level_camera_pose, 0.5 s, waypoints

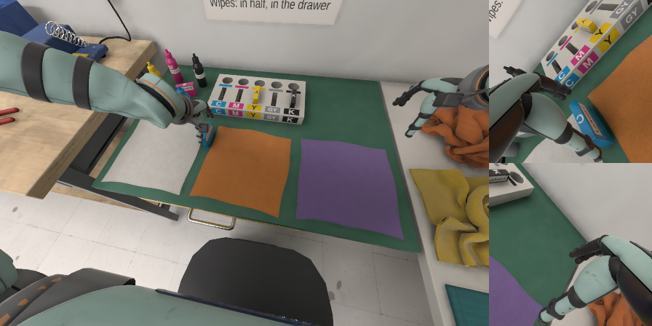R 354 298 266, 0 100 0, 17 0 99, 81, tips 13 -8 104, 18 86 105, 3 86 106. L -133 374 318, 0 100 0, -21 0 -98, 81, tips 13 8 104, 18 -87 105, 3 -87 105. Base. Head 10 48. Camera 1239, -4 89 46, 100 4 0
R589574317500600500517500599081t500500500i500500500m500500500 L467594329500600500479500402081t500500500i500500500m500500500 B500500500 E500500

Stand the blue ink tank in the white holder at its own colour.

R589574317500600500517500599080 L467597330500600500478500402081
